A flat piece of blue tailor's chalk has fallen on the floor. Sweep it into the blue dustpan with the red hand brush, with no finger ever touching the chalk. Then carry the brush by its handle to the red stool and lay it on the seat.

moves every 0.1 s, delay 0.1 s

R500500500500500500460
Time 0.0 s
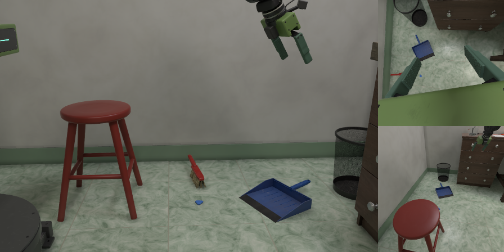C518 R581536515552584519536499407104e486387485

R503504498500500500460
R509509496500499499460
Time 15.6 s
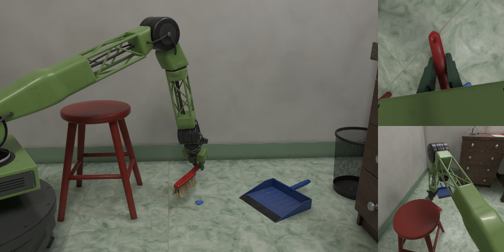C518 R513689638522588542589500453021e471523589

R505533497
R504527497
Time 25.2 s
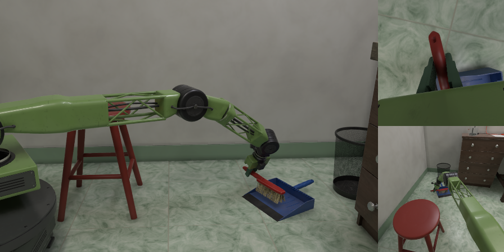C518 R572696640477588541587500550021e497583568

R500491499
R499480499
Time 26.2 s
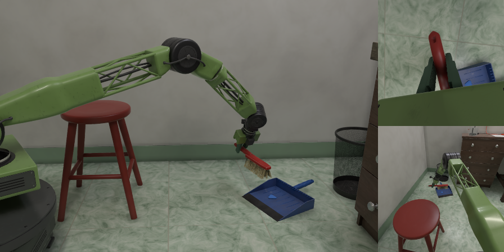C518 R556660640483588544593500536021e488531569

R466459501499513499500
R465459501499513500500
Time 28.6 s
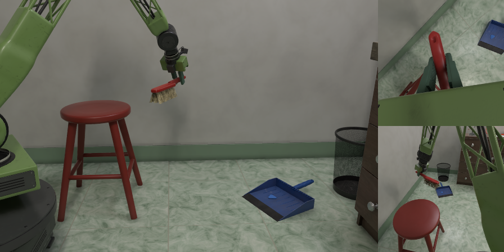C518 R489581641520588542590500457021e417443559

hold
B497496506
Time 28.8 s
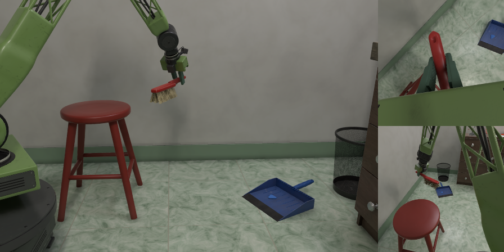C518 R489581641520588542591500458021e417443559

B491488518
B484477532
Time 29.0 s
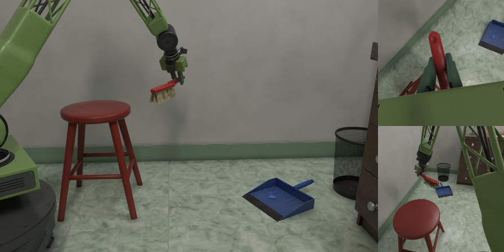C518 R485581642519588543592500460021e415443558

B478467546
B471460557
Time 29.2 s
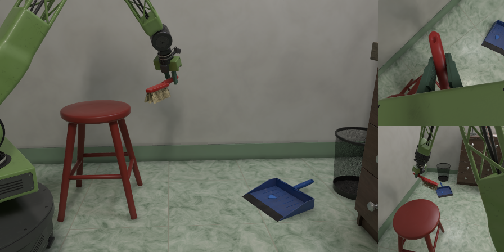C518 R471581644515588544595500468021e410443556

B465457566
B460455571
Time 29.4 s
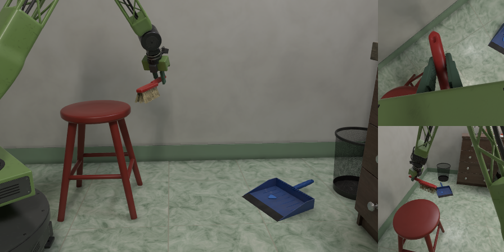C518 R457581645512588545597500475021e402443551

B457456573
B455459571
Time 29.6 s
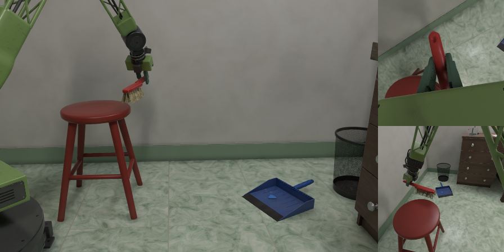C518 R431581644506588547599499489021e392443545

B457464566
B461471559
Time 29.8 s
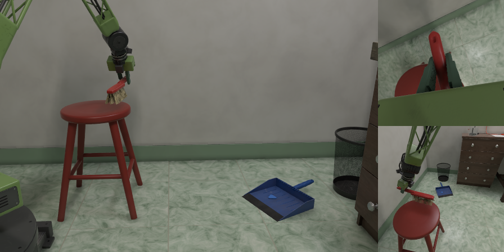C518 R416581641502588547600499496021e382443537

R500500499499500501500 B466479549
B475485536
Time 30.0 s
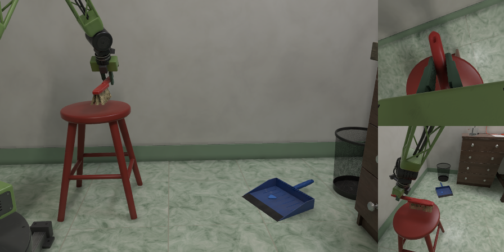C518 R396581637498588547600500505021e374443532

B485491521
hold
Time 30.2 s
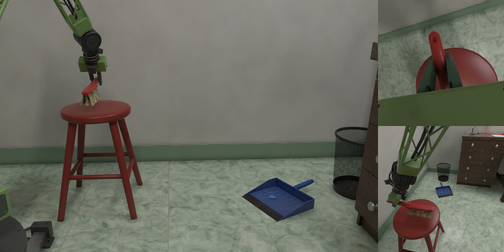C518 R392581635497588547600500507021e370443529

hold
hold
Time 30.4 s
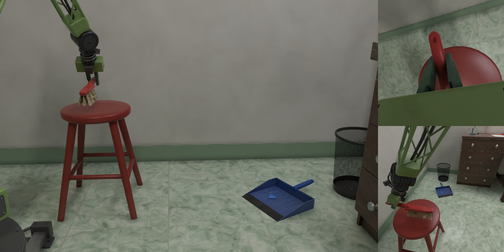C518 R392581636496588547600500508021e370443529

hold
hold
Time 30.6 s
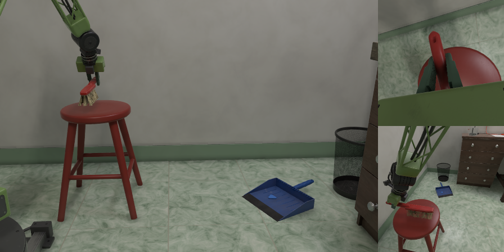C518 R392581636496588547600500508021e370443529

R500499500
R501500500
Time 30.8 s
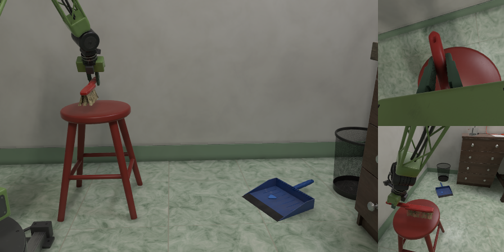C518 R392581636496588547600500508021e370443529

R504502499
R505503498
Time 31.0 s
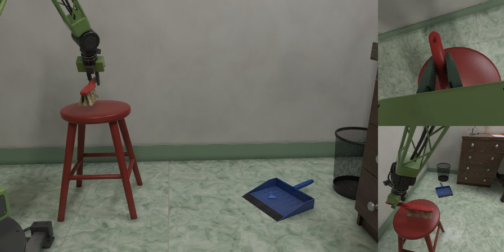C518 R393582636496588547600500508021e371443529

R505503498499501500500
R505503499
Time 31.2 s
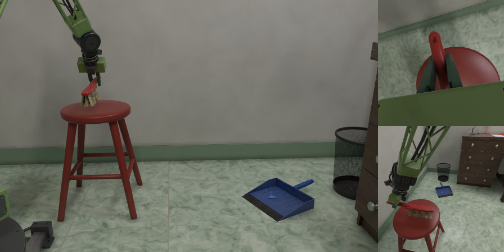C518 R394582635497588547600500507021e371443529

R505503499
R505503498
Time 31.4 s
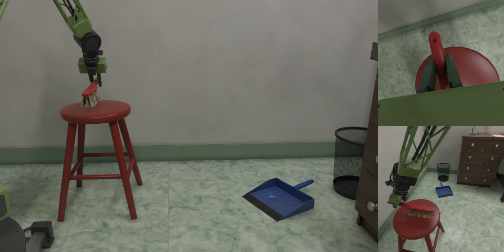C518 R395583636497588547600500507021e372444529

R504504498
R502505499
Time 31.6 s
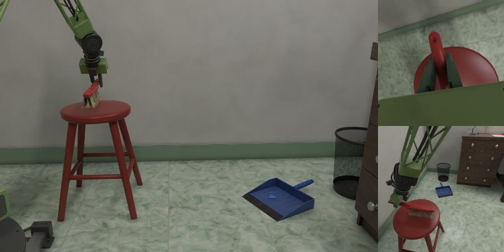C518 R396584635497588547600500507021e373444530

R501505499499501500500
R501506499
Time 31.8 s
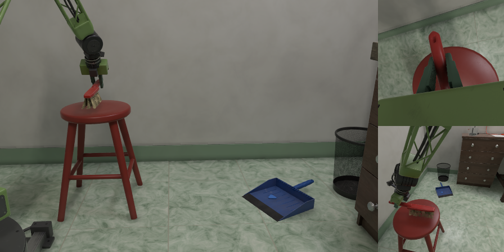C518 R396585635497588547600500506021e373445530

R501506499
R502506499
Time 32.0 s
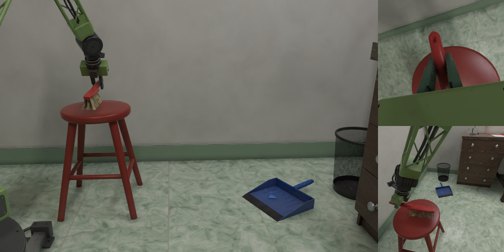C518 R396586635497588547600500506021e373445531

R502505499
R501506499
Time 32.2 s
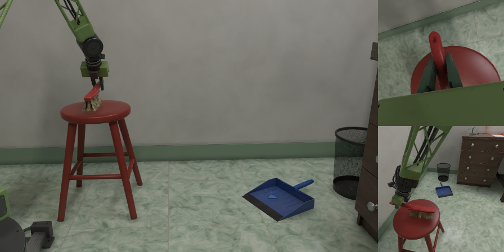C518 R397587635497588547600500506021e374446532

R501505499
R501505499
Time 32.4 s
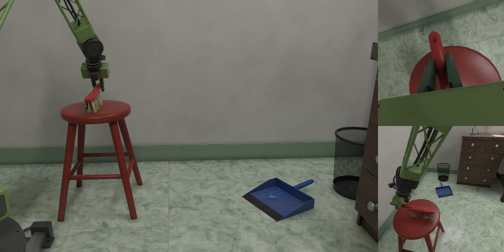C518 R397589635497588547600500506021e374446533

R501505499
R501506499
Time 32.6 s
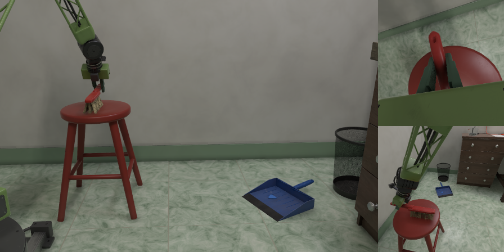C518 R397590635497588547600500506021e375447533

R501506498
R500499500
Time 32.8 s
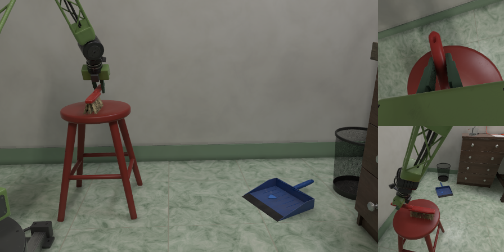C518 R397590635497589546600500506021e375447533

hold
hold
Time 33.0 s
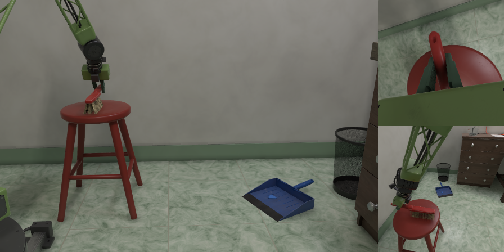C518 R397590635497588547600500506021e375447533

hold
hold
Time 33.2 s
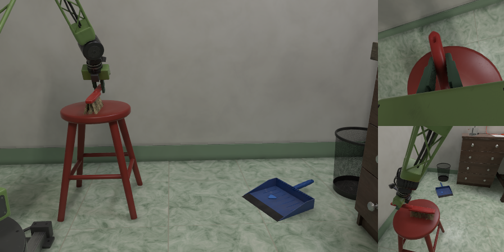C518 R397590635497588547600500506021e375447533

hold
R500501499500501500531
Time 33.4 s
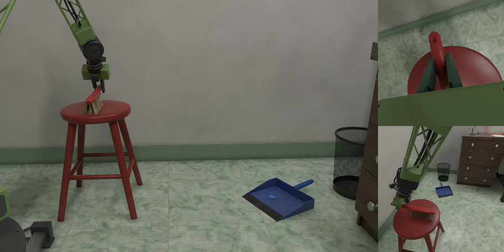C518 R397590635497588547600500506021e375447533

hold
hold
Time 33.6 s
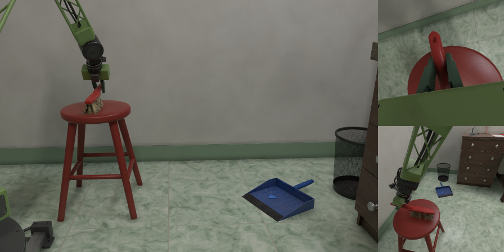C518 R397590635498588547600500505039e375447533

R500500499
hold
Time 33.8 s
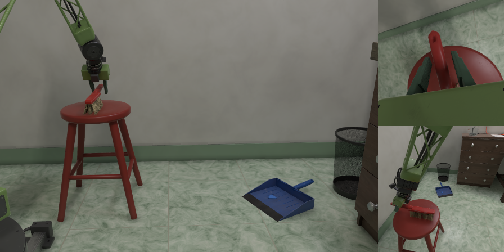C518 R397590635498588547600500505053e375447533

hold
hold
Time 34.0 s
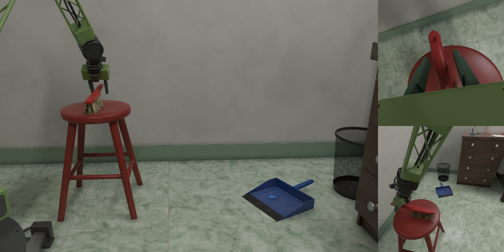C518 R397590635498588547600500505053e375447533

hold
R500493496
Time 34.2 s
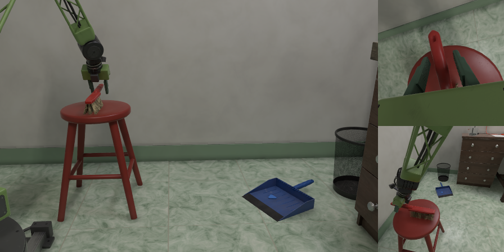C518 R397590635498588547600500505053e375447533

R500484492
R501473487
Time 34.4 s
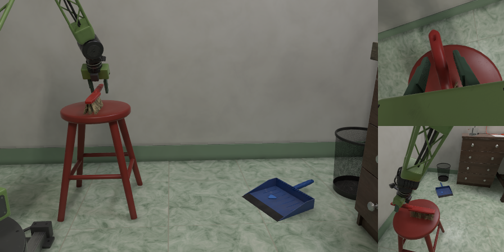C518 R397585633498588547600500505053e374445530

R501467484
R501458483
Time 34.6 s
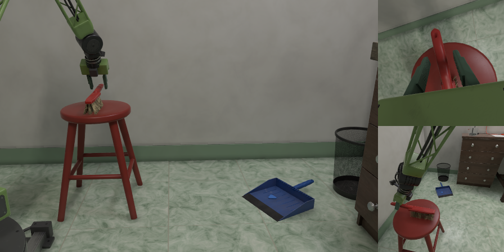C518 R398579630498588547600500505053e373440524

R501454484
R501455486
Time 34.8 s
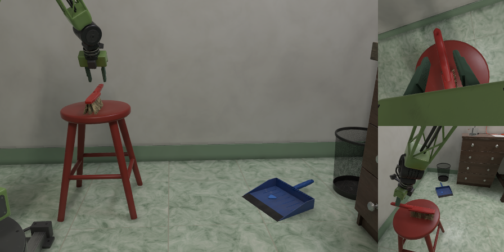C518 R398567626498588547600500505053e371435517

R501462488
R500472491
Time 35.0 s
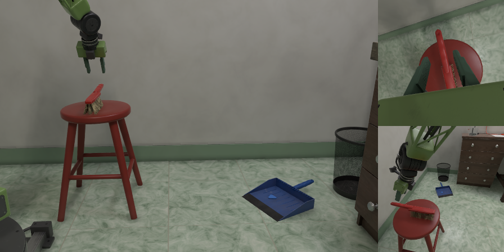C518 R398561624498588547600500505053e369431510

R500481494
R500491498
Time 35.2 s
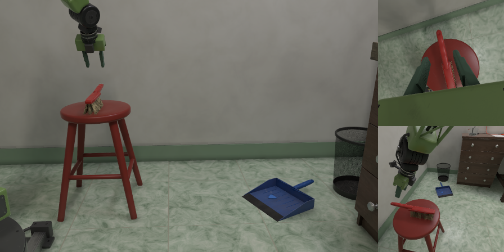C518 R398556622498588547600500505053e368429507

hold
R500500500
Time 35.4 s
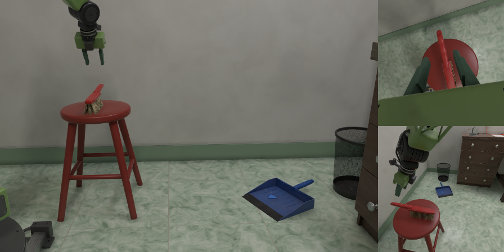C518 R398556622498588547600500505053e368429506

hold
hold
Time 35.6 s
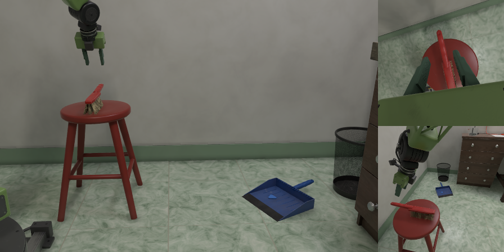C518 R398555622498588547600500505053e368429506

hold
hold
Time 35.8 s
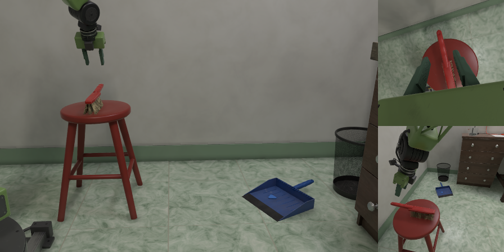C518 R398555622498588547600500505053e368429506

hold
hold
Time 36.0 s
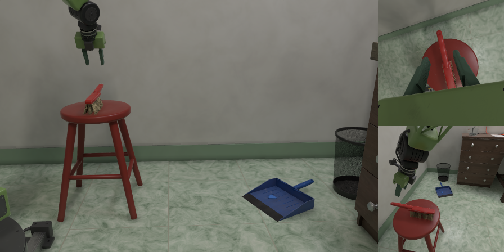C518 R398555622498588547600500505053e368429506

hold
hold
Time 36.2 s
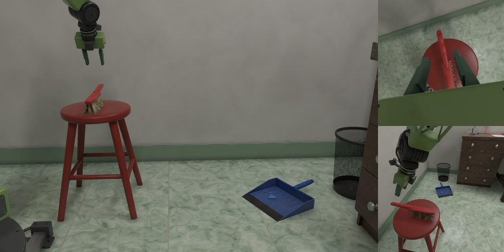C518 R398555622498588547600500505053e368429506

hold
hold
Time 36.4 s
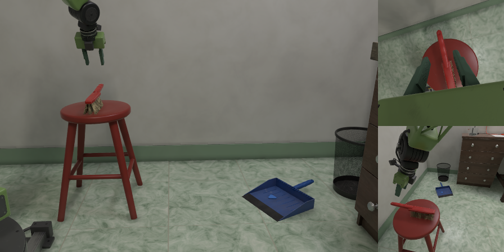C518 R398555622498588547600500505053e368429506

hold
hold
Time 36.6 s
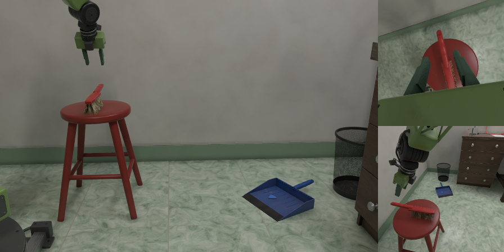C518 R398555622498588547600500505053e368429506

hold
hold
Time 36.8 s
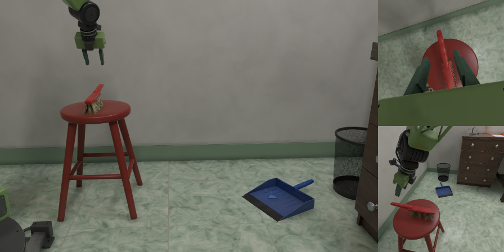C518 R398555622498588547600500505053e368429506

done
